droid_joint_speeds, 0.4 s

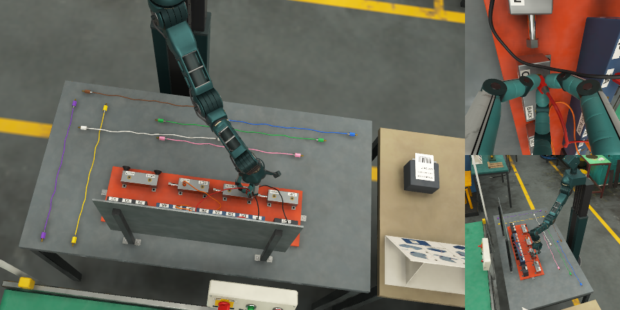R joints -37 47 52 24 -100 69, 525 354 69, 33 -3 -94, 81 -51 30, 8, tips 0 -12 151, 11 6 151, -11 6 152. Torso joints 721. Base. Camera 1169 254 1927, -39 1 -92, -11 99 6

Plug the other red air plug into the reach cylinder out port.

[0.00, 0.01, -0.09, 0.00, 0.07, -0.03, 0.87, 0.000, 0.000, 0.000, 0.000, 0.000, 0.000, 0.000, 0.000, 0.000, -0.001, 0.000, 0.000, 0.000]
